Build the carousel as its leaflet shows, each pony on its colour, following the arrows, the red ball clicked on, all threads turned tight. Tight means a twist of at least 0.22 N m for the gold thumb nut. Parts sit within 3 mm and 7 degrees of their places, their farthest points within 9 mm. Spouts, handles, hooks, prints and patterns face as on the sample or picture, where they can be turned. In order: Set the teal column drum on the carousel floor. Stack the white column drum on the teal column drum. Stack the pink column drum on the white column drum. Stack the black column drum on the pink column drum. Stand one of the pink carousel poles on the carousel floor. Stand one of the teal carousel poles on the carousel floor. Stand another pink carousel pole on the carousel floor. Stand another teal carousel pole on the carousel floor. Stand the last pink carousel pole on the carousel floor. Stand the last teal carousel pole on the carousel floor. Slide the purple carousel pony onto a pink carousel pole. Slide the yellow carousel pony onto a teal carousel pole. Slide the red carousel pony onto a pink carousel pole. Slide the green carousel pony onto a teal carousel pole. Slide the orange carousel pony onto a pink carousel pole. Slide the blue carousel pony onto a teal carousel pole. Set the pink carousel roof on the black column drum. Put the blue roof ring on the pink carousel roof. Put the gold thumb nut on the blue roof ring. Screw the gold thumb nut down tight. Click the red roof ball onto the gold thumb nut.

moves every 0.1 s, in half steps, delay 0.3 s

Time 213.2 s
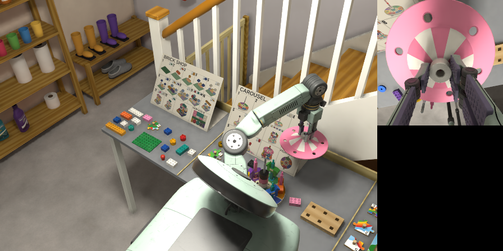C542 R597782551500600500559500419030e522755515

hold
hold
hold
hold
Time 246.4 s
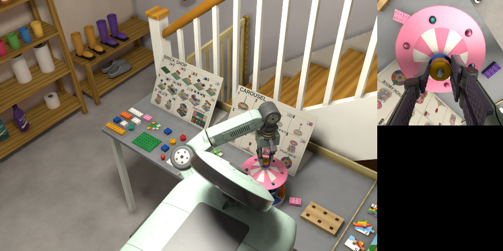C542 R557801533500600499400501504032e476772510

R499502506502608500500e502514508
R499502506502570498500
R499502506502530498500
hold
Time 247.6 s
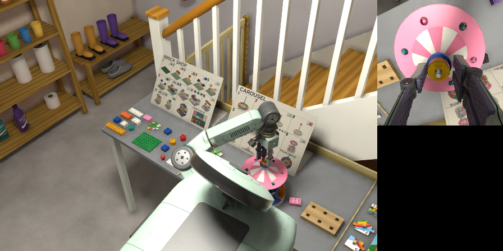C542 R557802534500600499453501588042e476775511

R500500500500392500500
R500498500500386500500e494460473
R500500500500384500500e498482488
R500500500500386500500e499496496
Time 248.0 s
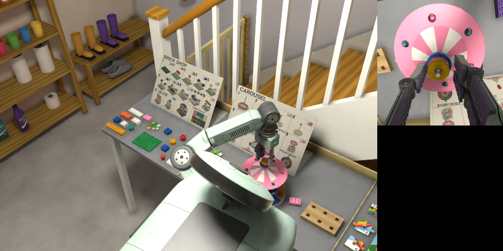C542 R557802534500600500422501562042e475767507

R500500500500386500500e498500498
R500500500500386498500e498500498
R500500500500384498500e500500500
R500500500500384500500e500500500
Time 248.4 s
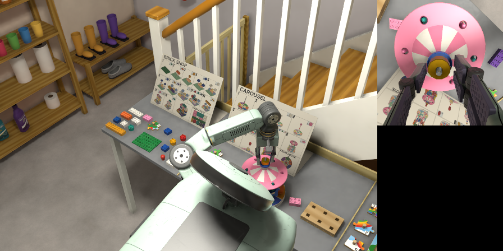C542 R557802534500600500401500485042e474765505

R500500500498386500500e502498500
R500500500500386500500e502498500
R500500500500384500500e501506504
R500500500500388500500e500498500
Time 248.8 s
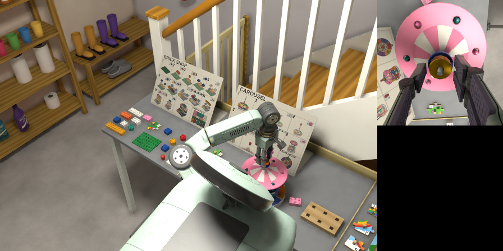C542 R557802534501600500444501417042e474765505

R500500500500384500500e500496498
R500500500500384500500e500502502
R500500500500386500500e501510506
R500500500498384500500e502498500
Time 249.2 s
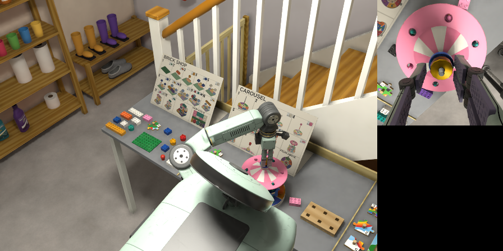C542 R557802534500600501523501403042e474764504

R500500500500388500500e500496498
R500500500500386500500e500502502
R500500500500384500500e500498498
R500500500500384500500e500498498
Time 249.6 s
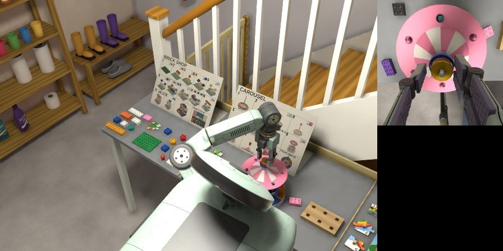C542 R557802534500600500591500459042e475765505

R500500500500386500500e500502502
R500500500500384500500e501506504
R500500500500386500500e500502502
R500500500500384500500e500500500
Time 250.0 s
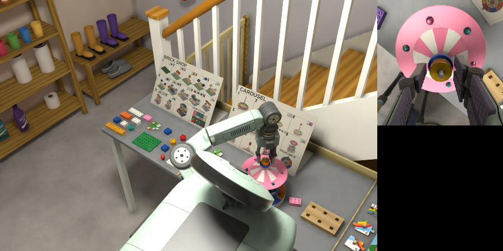C542 R557802534500600500596500530042e475765505

R500500500500386498500e500498498
R500500500500394500500e500500500
R500500500500430500500
R500500500500472500500e501504504
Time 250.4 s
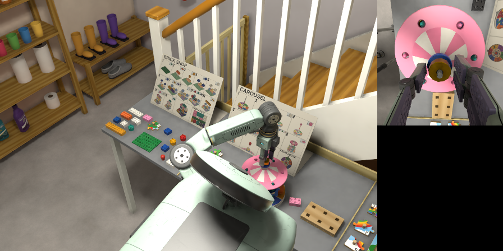C542 R557802534500600500534500594042e475765505

hold
hold
R500500500500502500480
hold
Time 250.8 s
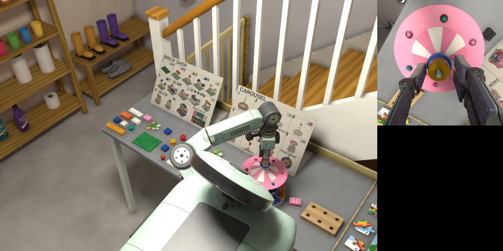C542 R557802534500600500503500600042e475765505

hold
hold
R501500504
hold
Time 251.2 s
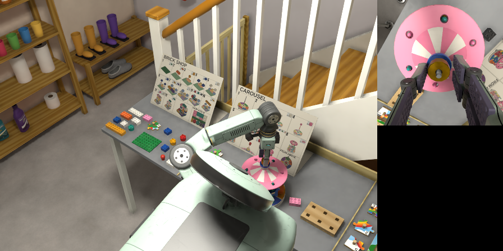C542 R557802533500600500504500600034e475766505

hold
hold
R501500504500508500500
R501500504500546500500
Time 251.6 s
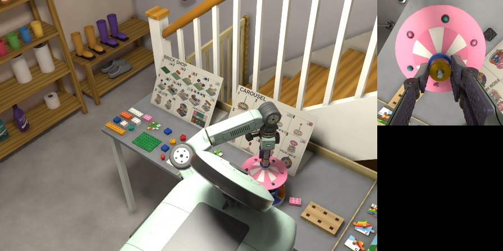C542 R557802533500600499504501600032e475766505

R501500504500586500500
R501500504500610500500e504528518
R500500502500614500500e502516510
R500500502500614500500e501506504
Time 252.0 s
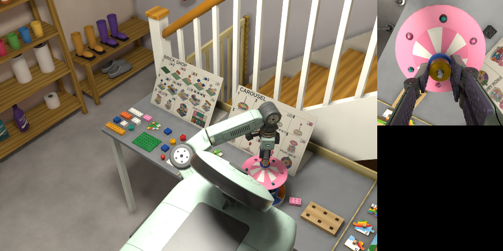C542 R557802533500600499525501597032e475769508

R500500502500614500500e498502500
R500500502500618500500e498500498
R498500500500616498500e498500498
R498500500500616498500e495500497
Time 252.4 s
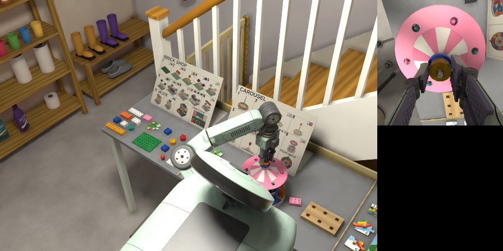C542 R557802534499600500592501540032e476771509

R498500500502614500500e498508502
R496500501502614500500e498504500
R496500501500614500500e495496495
R496500501500614500500e498500498
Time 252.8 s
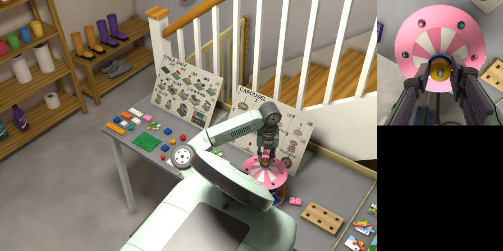C542 R557802534500600500595500468032e476772509

R494500501500614500500e498500498
R495500503500614502500e498506502
R495500503500614502500e500504502
R495500503502614502500e499494496
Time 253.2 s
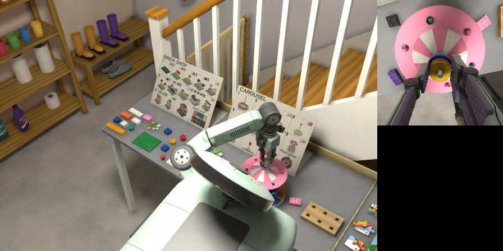C542 R557802533501600500542500409032e475772509

R495500503502614502500e498498498
R495500505502612502500e500500500
R495500505502614502500e497494495
R495500505502616500500e497498496
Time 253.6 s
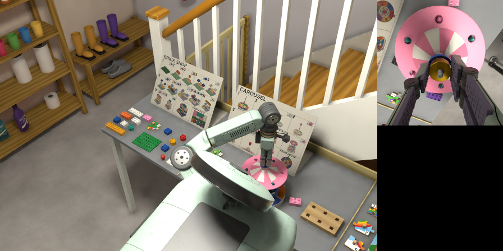C542 R557802533501600500461500408032e475772509

R495500507502616500500e500500500
R495500507502614500500e500500500
R497500507504614499500e498500498
R497500507504614499500e498500498
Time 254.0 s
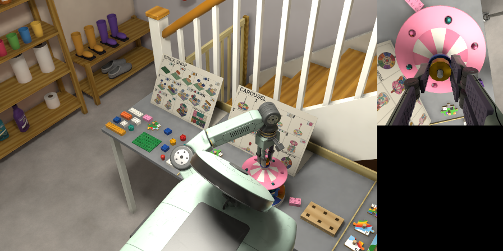C542 R557802533501600499406501465032e475772509

R497500507504614499500e501508504
R497500507502616500500e501508504
R499500506502606500500
R499500506502568500500e504518511
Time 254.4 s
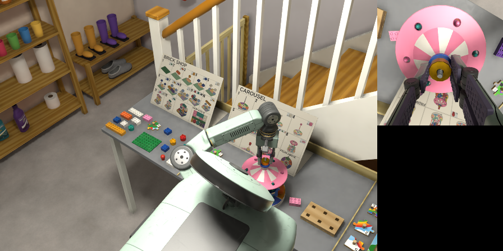C542 R557802533500600499411501545032e475773510

R499500506502526500500
hold
hold
R499500506502498500510
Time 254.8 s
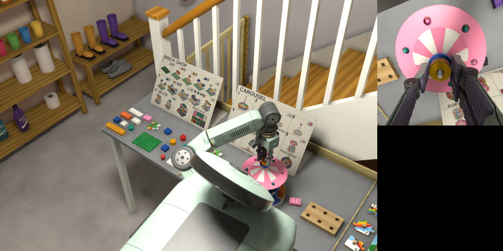C542 R557802533500600499453501588032e476775512

hold
hold
R500500500
R502500498500492500500
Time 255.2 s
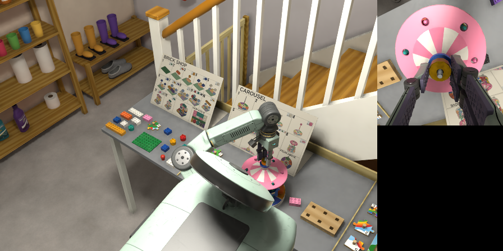C542 R557802534500600499453501588036e476775512

R502500500500454500500
R500500500500414500500e491458473
R498500500500390500500
R498500500500384500500
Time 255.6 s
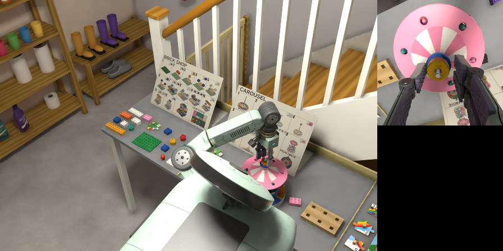C542 R557802534500600499449501586042e476774511

R500500500500386498500e494474481
R500500500500388498500e496494493
R500500500500386500500e498500498
R500500500500386500500e500502500
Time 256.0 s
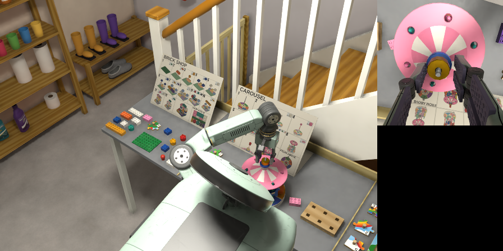C542 R557802534500600500403500526042e474765505

R500500500500386500500e501508506
R500500500500386500500e500500500
R500500500500386500500e502494498
R500500498500386500500e500502502
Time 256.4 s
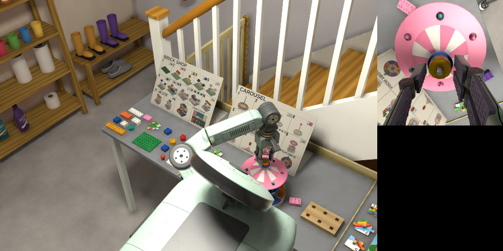C542 R557802534501600500415501447042e474765505

R500500500500388500500e499510506
R500500500500386498500e500498498
R500500500500384498500e502496498
R500498500498384500500e500502502
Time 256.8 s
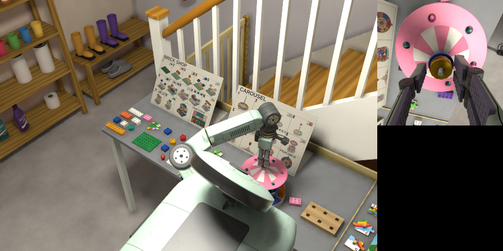C542 R557802534500600501480501402042e474766505

R500500500498386500500e502496500
R500500500500386500500e502498500
R500500500500388500500e500504502
R500500500500386500500e502498500
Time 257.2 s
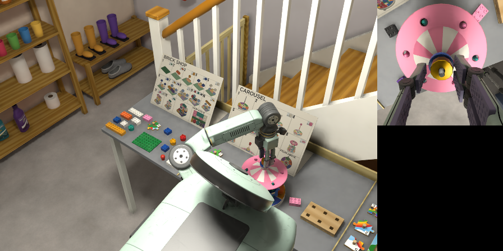C542 R557802534500600500559500419042e474765505

R500500500500386500500e502496500
R500500500500384500500e500502502
R500500500498386500500e501504504
R500500500498388500500e500502502
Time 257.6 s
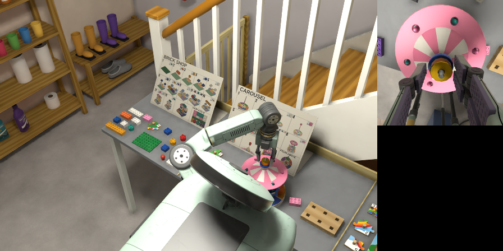C542 R557802534500600500599500488042e475765505

R500500500500384500500e500500500
R500500500500384500500e500500498
R500500500500384500500e500498498
R500500500500394500500e500496498
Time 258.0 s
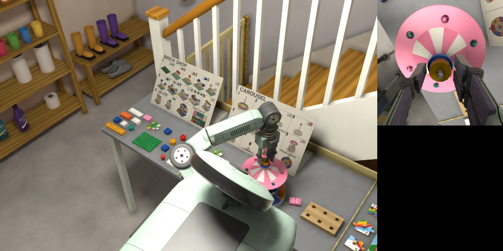C542 R557802534500600500577500564042e475765505

R500500500500432500500
hold
hold
hold
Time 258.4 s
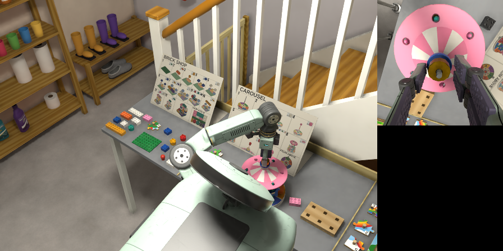C542 R557802534500600500510500599042e475764504

R500500500500500500480
hold
hold
hold
hold
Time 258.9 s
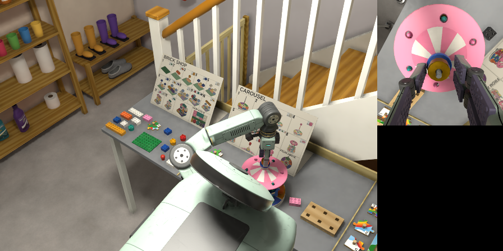C542 R557802534500600500505500600040e475764504

hold
hold
hold
R501500504500524500500e502516512
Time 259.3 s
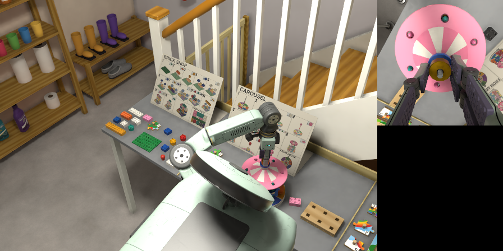C542 R557802533500600499505501600032e475764504

R501500504500568500500
R501500504500602500500
R501500504500616500500e504530520
R498500502500614500500e502514508
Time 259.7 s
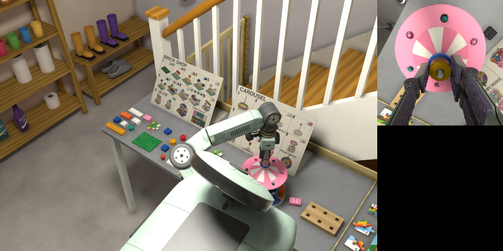C542 R557802533500600499525501597032e475767506

R498500502502616500500e501508504
R498500502502616500500e498502500
R498500502500616500500e495498497
R498500502500618500500e496502499
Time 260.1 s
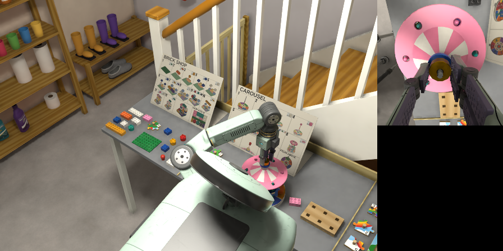C542 R557802533500600500582501557032e476771509

R498500502500616500500e495500497
R498500500500616500500e496508503
R496500501500614498500e496506501
R496500503500616500500e495496495
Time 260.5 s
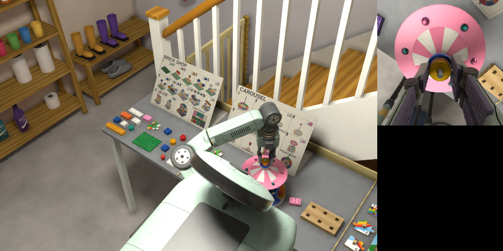C542 R557802534500600500597500478032e476771509

R496500503500614500500e498502498
R496500503502616500500e498502498
R496500503502616500500e498504500
R495500503502614500500e498502500
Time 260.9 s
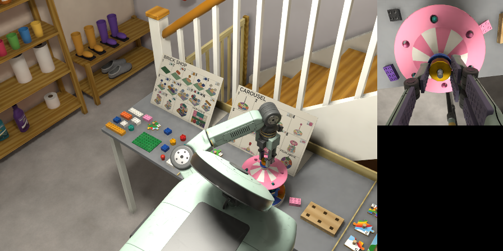C542 R557802533501600500542500409032e475772509

R495500503502614502500e497496496
R495500505502614502500e499494496
R495500505502616502500e500502500
R495500505502616500500e500500500
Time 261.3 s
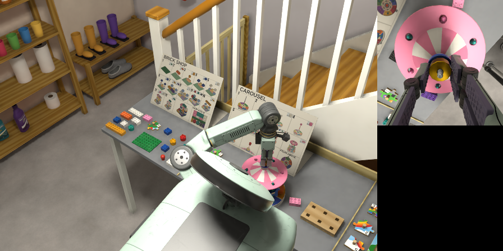C542 R557802533502600499472500404032e475772509

R497500505502614500500e497496496
R497500505504616499500e498500498
R497500507504616499500e498500498
R497500507502616500500e498506502
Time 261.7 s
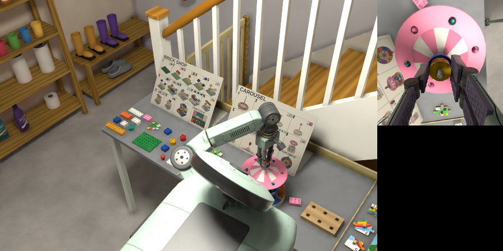C542 R557802533501600498406500465032e475772509

R497500507502616500500e498502500
R497500507502616500500e502518510
R497500507502614498500e501512506
R499500506502590498500e498506502
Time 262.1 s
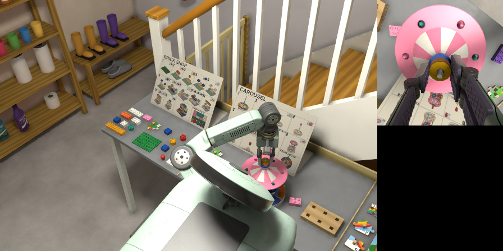C542 R557802533500600499407501535032e476772510

R499500504502548498500
hold
hold
hold
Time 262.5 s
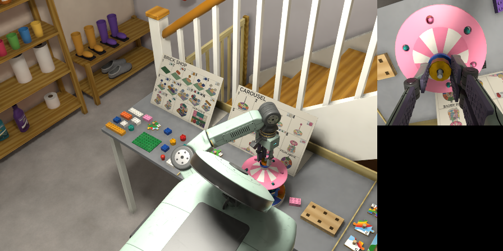C542 R557802533500600499452501588032e476774511

R499500504502500500510
hold
hold
hold
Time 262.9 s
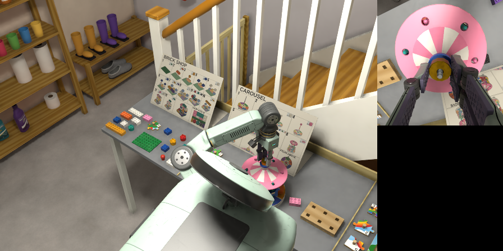C542 R557802533500600499453501588032e476774511

R500500500500476500500
R500500500500434500500
R500500500500400500500e492452469
R500500500500390500500
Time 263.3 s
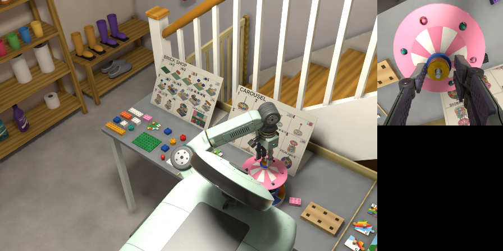C542 R557802534500600500452500588042e476774510

R500500500498388500500e496470478
R500500500500388498500e498490492
R500500502500386500500e497498496
R500498500500390500500e500502500
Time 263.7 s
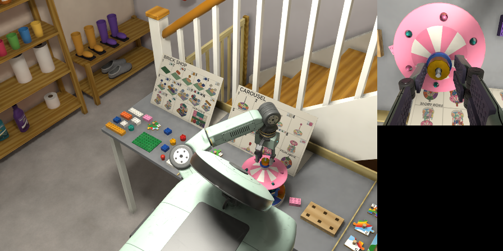C542 R557802534500600500407500537042e474765505

R500500500500388500500e500502500
R500500500500386500500e498500498
R500500500500386500500e498502502
R500500500500386500500e499510506
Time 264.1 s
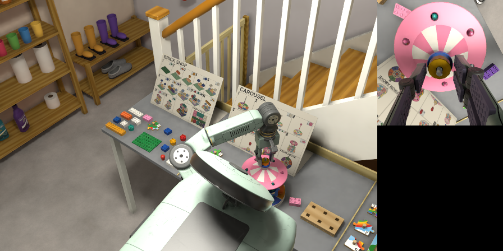C542 R557802534501600500409501459042e474765505

R500500500500390500500e500500500
R500500500500388498500e500498498
R500498500500388498500e500504502
R500500500498388500500e500498500
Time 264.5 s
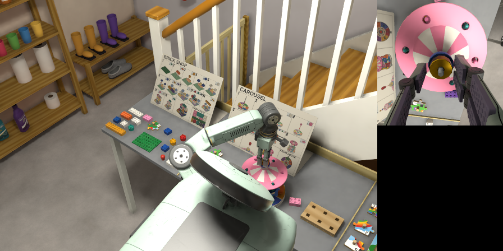C542 R557802534500600501466501406042e474765505

R500500500498388500500e502496500
R500500500500388500500e501504504
R500502500500388500500e500500500
R500500500500386500500e502496498
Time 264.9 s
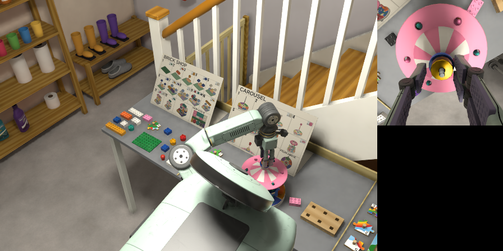C542 R557802534500600500545500410042e474765505

R500498500500388500500e501494496
R500500500500390500500e500498498
R500500500498388500500e501504504
R500500500498386500500e500502502
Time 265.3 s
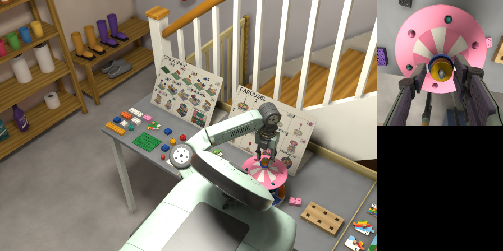C542 R557802534500600501598500480042e474765505

R500500500500386500500e500500500
R500500500500388500500e500500500
R500500500500412500500e500498498
R500500500500454500500
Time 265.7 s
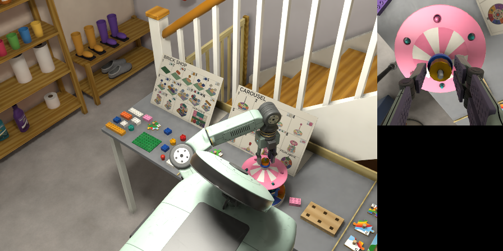C542 R557802534500600500588500548042e475765505

hold
hold
hold
R500500500500500500480
